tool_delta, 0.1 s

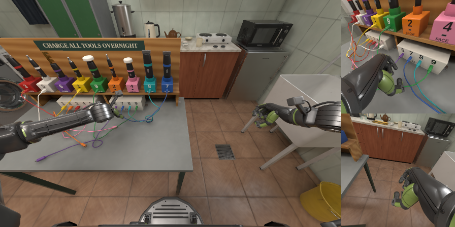R 373 390 337, -43 89 16, 26 -4 96, 16, tips 17 25 107, 17 69 108, 7 43 74, -10 40 66, -21 39 59. L -296 477 451, 23 89 39, 83 3 -56, 16, tips 17 -25 106, 17 -69 108, 6 -43 74, -10 -40 66, -21 -39 60. Base. Head 0 46. Camera 557, 0 72 70, 100 0 0

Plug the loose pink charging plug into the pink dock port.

R500500500500500500500t499500500i500500500m500500500r500500500l500500500 L485491495491502517501t500500500i500500500m500500500r500500500l500500500 B500500500 E499500
